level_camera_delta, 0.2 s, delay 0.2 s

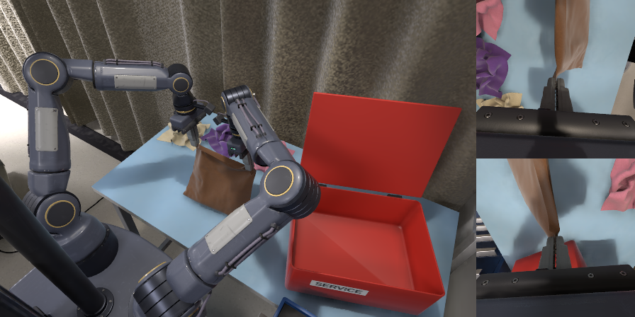R 35 674 626, 16 98 -11, 53 1 85, 2. L -141 670 728, 10 99 -7, -54 0 -84, 2. Base. Camera 868, 0 72 70, 100 0 0

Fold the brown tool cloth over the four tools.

R520527533499500497498 L521527533499500498498 B500500500
